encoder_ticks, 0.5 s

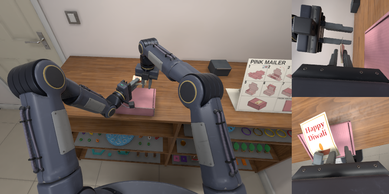R joints -27 64 -1 40 -15 84 39, 605 40 160, 0 4 -100, -17 -98 -4, 24. L joints 0 44 -5 111 -40 -61 -88, 617 92 175, 84 -54 0, 0 0 -100, 15. Torso joints 552. Base. Camera 53 6 684, 67 5 -74, 7 -100 0
1740,2776,2040,2503,1872,3005,2494,24,2050,2549,1996,3311,1591,1351,1042,15,552,0,0,2048

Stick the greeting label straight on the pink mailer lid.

1740,2776,2041,2503,1872,3006,2494,24,2050,2549,1996,3312,1592,1352,1041,0,552,0,0,2048
